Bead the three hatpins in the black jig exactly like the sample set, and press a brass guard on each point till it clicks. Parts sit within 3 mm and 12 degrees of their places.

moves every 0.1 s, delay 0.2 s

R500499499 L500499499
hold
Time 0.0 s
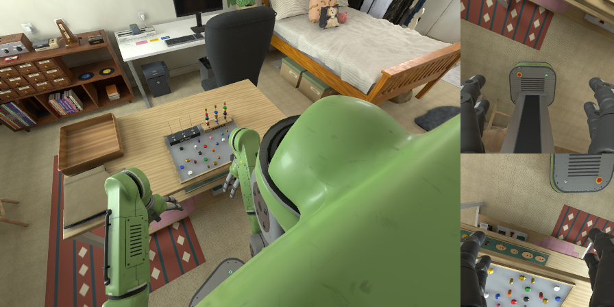C553 R513666342500600500432500427126t518426647i518574647m482574647r482426647e528628270 L443657299500600500568500573126t518574647i518426647m482426647r482574647e456610225

Re500505501 Le500499500
hold
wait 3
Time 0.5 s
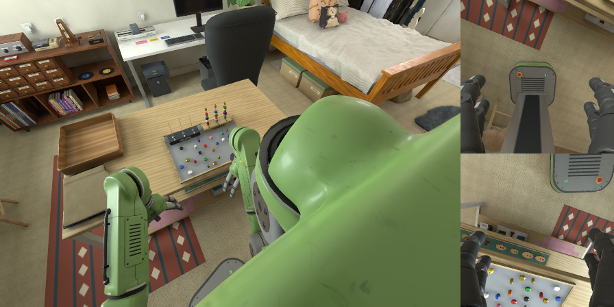C553 R513665342500600500432500427126t518426647i518574647m482574647r482426647e527628271 L443656299500600500568500573126t518574647i518426647m482426647r482574647e456609225

B501498498
B506492492
B514482483
B521472473
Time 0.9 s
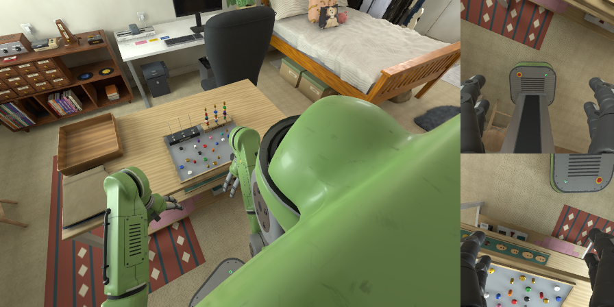C553 R513664342500600500432500427126t518426647i518574647m482574647r482426647e528628271 L443656300500600500568500573126t518574647i518426647m482426647r482574647e456609225

B527463464
B532456457
B535451452
B536449451
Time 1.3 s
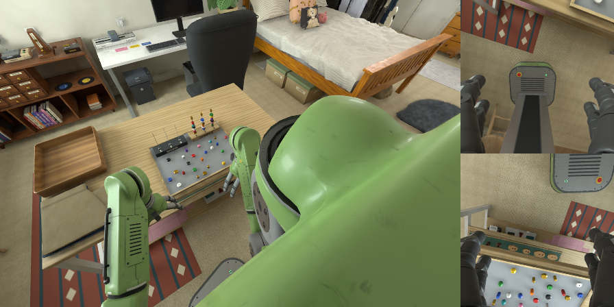C553 R514664343500600500432500427126t518426647i518574647m482574647r482426647e527629270 L443656301500600500568500573126t518574647i518426647m482426647r482574647e456609224

B535450452
L502499496 B533454455
B529459460
B524467467
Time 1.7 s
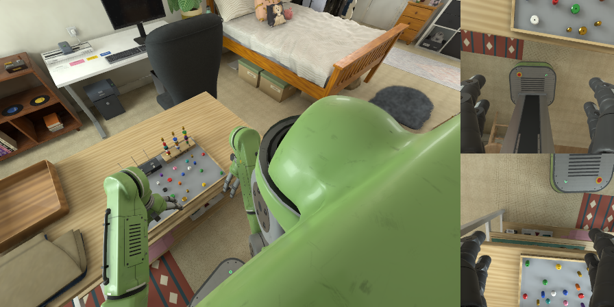C554 R513665341500600500432500427126t518426647i518574647m482574647r482426647e527628266 L443656299500600499568500573126t518574647i518426647m482426647r482574647e456609220

B518476476
B510487486
hold
hold
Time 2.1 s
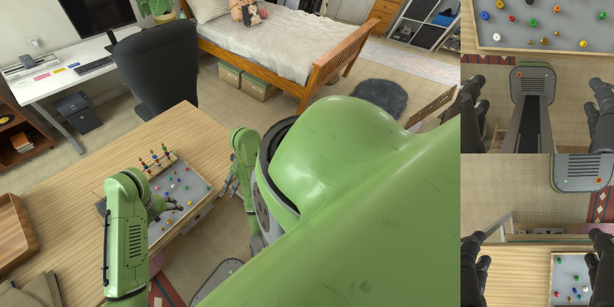C554 R513665340500600499432499427126t518426647i518574647m482574647r482426647e527628267 L443656298500600499568501573126t518574647i518426647m482426647r482574647e455609221

hold
hold
hold
hold
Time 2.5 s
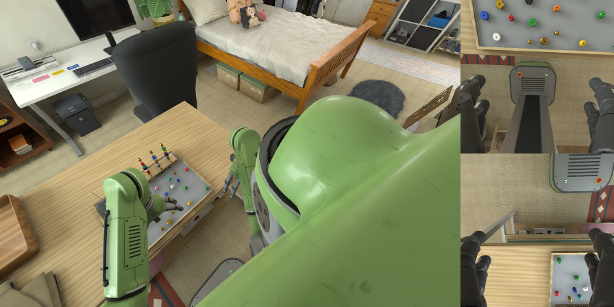C553 R513664342500600500432500427126t518426647i518574647m482574647r482426647e528628272 L443656300500600500568500573126t518574647i518426647m482426647r482574647e456609226

hold
hold
hold
hold
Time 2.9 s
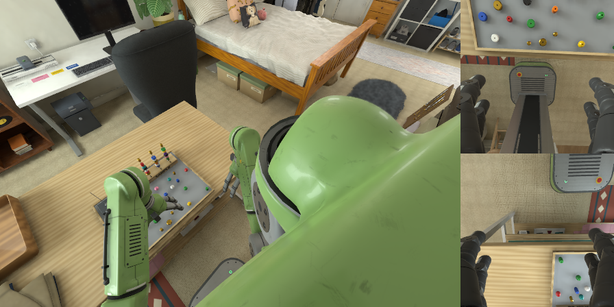C554 R513665341500600500432500427126t518426647i518574647m482574647r482426647e527628270 L443656299500600499568500573126t518574647i518426647m482426647r482574647e456609224

hold
hold
hold
hold
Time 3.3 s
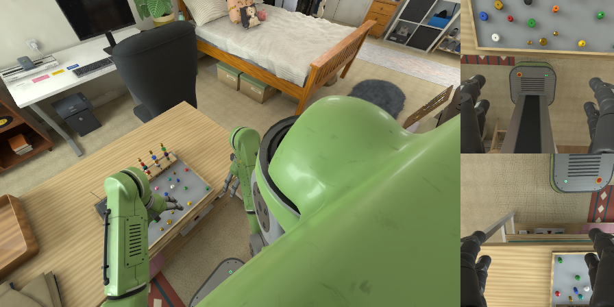C553 R513665342500600500432500427126t518426647i518574647m482574647r482426647e528628271 L443656300500600500568500573126t518574647i518426647m482426647r482574647e456609226

hold
hold
hold
hold
hold
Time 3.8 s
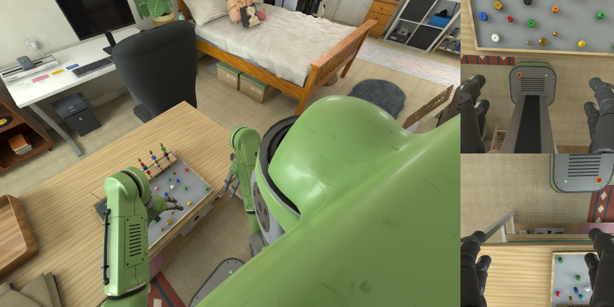C553 R513665342500600500432500427126t518426647i518574647m482574647r482426647e527628271 L443656299500600500568500573126t518574647i518426647m482426647r482574647e456609225

R501500500 L498494503501500502500
R503499502500501500500 L495487507503500504500e500501504
R505499504 L491477512507500507500e500501504
R507499505e499496502 L488470515510500510500e501499504
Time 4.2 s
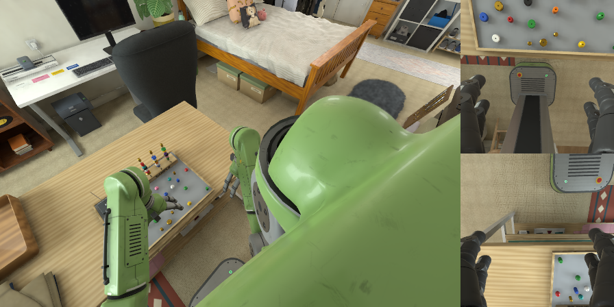C553 R513665342500600500432500427126t518426647i518574647m482574647r482426647e527628271 L442655300499600500568501573126t518574647i518426647m482426647r482574647e456609226

R510499507e499494504 L487467517511500512500e502501504
R512499509e498496506 L487468516512500512500e502503504
R514500511e498497509 L488471515512501513500e503504502
R515499513e499496510 L489471514512500513500e503504501
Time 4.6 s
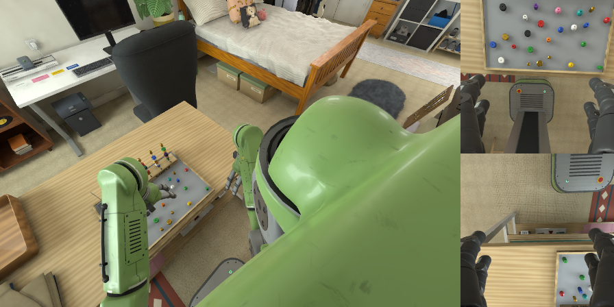C553 R517665345500600499432500427126t518426647i518574647m482574647r482426647e527627274 L436642308483597516568500573126t518574647i518426647m482426647r482574647e456610228

R516499514e499495511 L490472514512500513500
R516499513e500495510 L490472514512500513500
R514499511e500496510 L489472513512500513500
R513499510 L489472513512501513500
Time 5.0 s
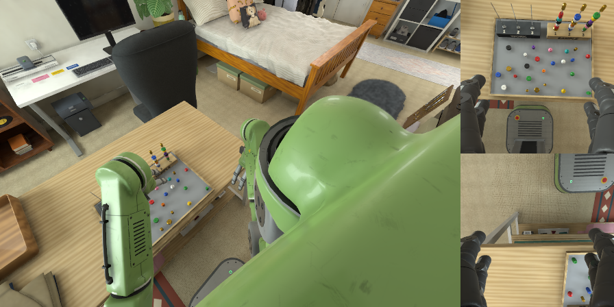C553 R524665351500600499432499427126t518426647i518574647m482574647r482426647e526624279 L431629316465588533568500573126t518574647i518426647m482426647r482574647e458611228

R511499509 L489470514512501513500
R509498507 L489469515512500512500
R507499505 L489470515511500511500
R506499504 L489473513509500510500
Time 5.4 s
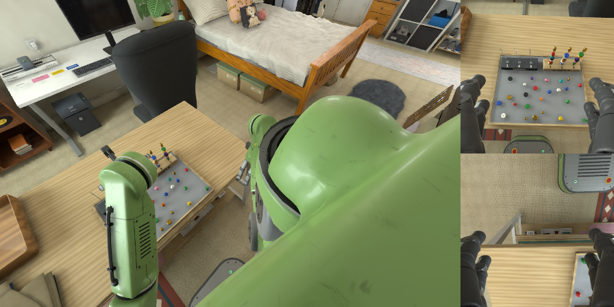C553 R528665356500600499431499427126t518426647i518574647m482574647r482426647e526624282 L426617322452575546569500573126t518574647i518426647m482426647r482574647e458612229

R504500502 L492479509506500507500
R502499500 L495488505504500504500
L498494501
hold
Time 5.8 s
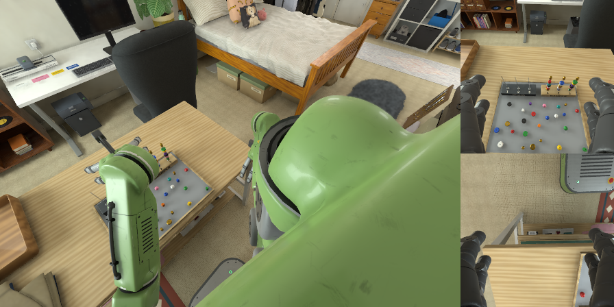C553 R531665358500600500431500427126t518426647i518574647m482574647r482426647e527624284 L421605329442561554569500573126t518574647i518426647m482426647r482574647e459612232

R500499499
hold
hold
hold
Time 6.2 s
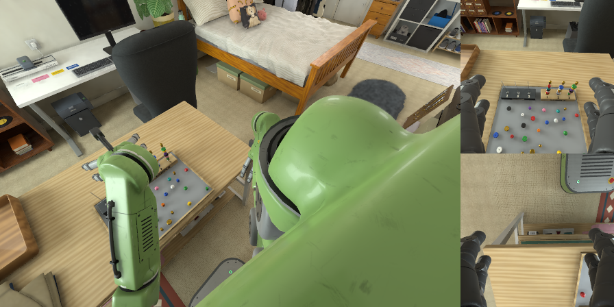C553 R531665358500600500431500427126t518426647i518574647m482574647r482426647e527624284 L420604329441559556569500573126t518574647i518426647m482426647r482574647e459612232

R500499498 L500499498
R500498497 L500499497
hold
hold
hold
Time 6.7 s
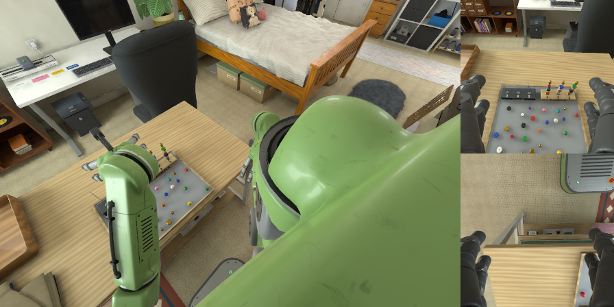C553 R531664358500600500432500427126t518426647i518574647m482574647r482426647e527623284 L420604329441559556569500573126t518574647i518426647m482426647r482574647e459612232

hold
R500501499 L500500498
R500504499e500505499 L500504498e500505500
R500509498e500511499 L500510498e500511500
R500515498e500517499 L500515498e500516500
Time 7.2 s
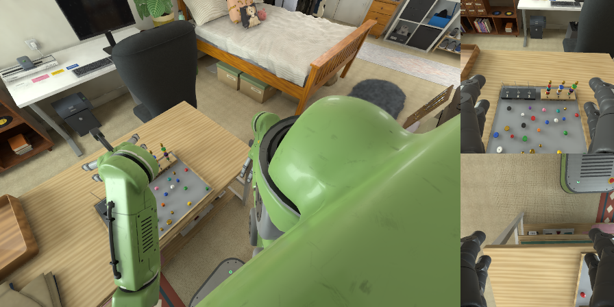C553 R531665358500600500431500427126t518426647i518574647m482574647r482426647e527623284 L420604329441559556569500573126t518574647i518426647m482426647r482574647e459612232

R500520498e500520499 L500520498e500520500
R500524499e500523499 L500524499e500523499
R500525499e500524499 L500525499e500524499
R500523499e500523499 L500523498e500523499
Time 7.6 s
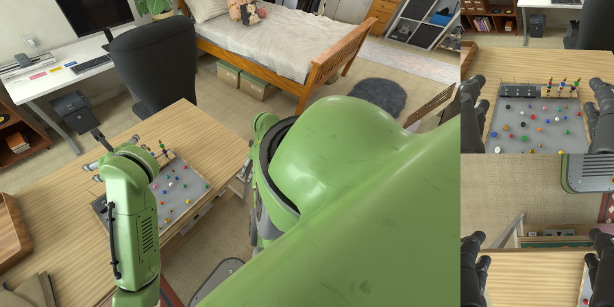C553 R531665358500600500431500427126t518426647i518574647m482574647r482426647e527623284 L420605329441559556569500573126t518574647i518426647m482426647r482574647e459612232

R500522498e500523499 L501522498e500523499
R500521498e500523499 L501521498e500522500
R501520498e500522499 L500520498e500522500
R501520499e500521500 L500520498e500521500
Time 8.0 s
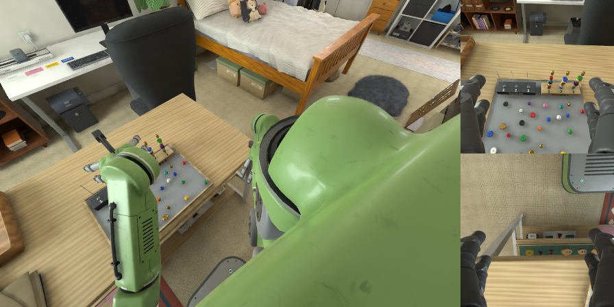C553 R531666358500600500431500427126t518426647i518574647m482574647r482426647e527623284 L421606329441559556569500573126t518574647i518426647m482426647r482574647e459612231

R500520499e500521500 L500520498e500521500
R500520499e500521499 L500520498e500521500
R500520498e500521499 L500520498e500521500
R500520498e500522499 L500521499e500521500
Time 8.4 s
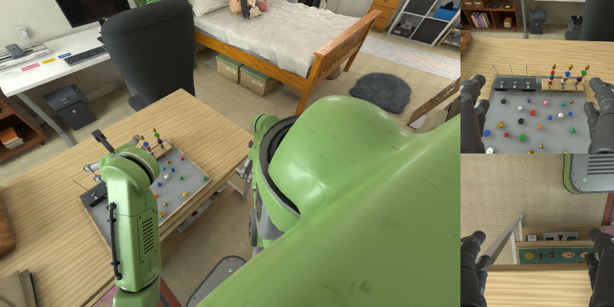C553 R531666358500600500431500427126t518426647i518574647m482574647r482426647e527623284 L421606329441559556569500573126t518574647i518426647m482426647r482574647e459612231

R500520499e500522500 L500521499e500521500
R500519499e500521500 L500519498e500521500
R500519499e500520499 L500519498e500521500
R500520499e500520499 L500520498e500521500
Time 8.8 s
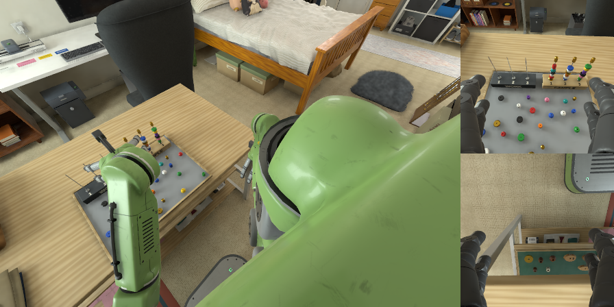C553 R531666358500600500431500427126t518426647i518574647m482574647r482426647e527623284 L420606329441559556569500573126t518574647i518426647m482426647r482574647e459612231

R500518498e500520499 L500518498e500520501
R500513498e500517500 L500513498e500517502
R500508499e500512500 L500508499e500511502
hold
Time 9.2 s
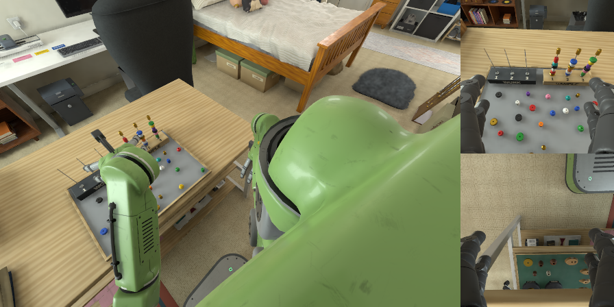C553 R531666358500600500431500427126t518426647i518574647m482574647r482426647e527623284 L420605329441559556569500573126t518574647i518426647m482426647r482574647e459612231

hold
hold
hold
Lt500499500i500501500m500501500r500499500
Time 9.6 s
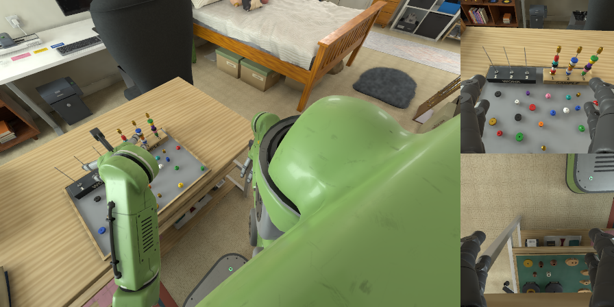C553 R531665358500600500431500427126t518426647i518574647m482574647r482426647e527624284 L420604329441559556569500573126t518574647i518426647m482426647r482574647e459613232

L500501499t500494500i500506500m500506500r500494500
L501502499t500488500i500512500m500512500r500488500
L501503500t500489500i500512500m500512500r500488500
L500504502t500491500i500511500m500511500r500489500
L500506503500501501500t500494500i500511500m500511500r500489500
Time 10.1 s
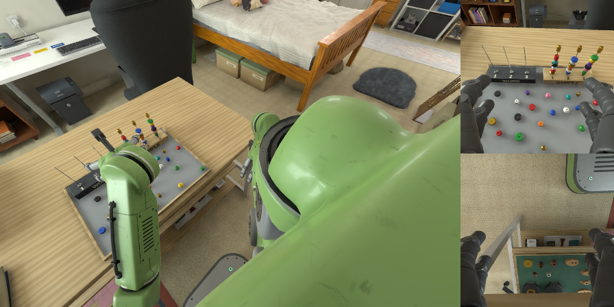C553 R531665358500600500431500427126t518426647i518574647m482574647r482426647e527624284 L421605330441559556569500573114t518565647i518435647m482435647r482565647e459613232

L500507504501501501500t500495500i500511500m500511500r500489500
L500510505501501500500t500495500i500511500m500511500r500489500
L500511506501502500500t500493500i500511498m500511498r500489498
L500513507t500492500i500511493m500511493r500489493
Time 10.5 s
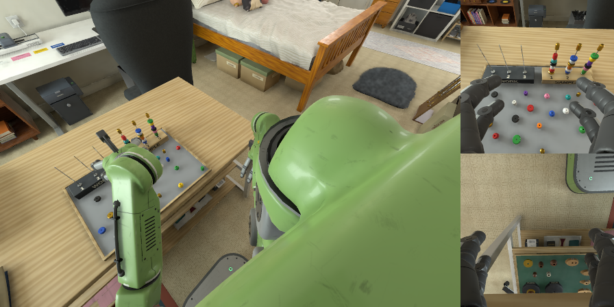C553 R531665358500600500431500427126t518426647i518574647m482574647r482426647e527624284 L421609332441558556569500572092t518557647i518448647m482448647r482552647e459614232

L500514507501502501500t500491500i500512488m500512488r500488488
L501515507501502501500t500491498i500512486m500512486r500488486
L501515507501502501500t500491494i500511490m500511490r500489490
L500515507502502501500t500491491i500510495m500510495r500490495
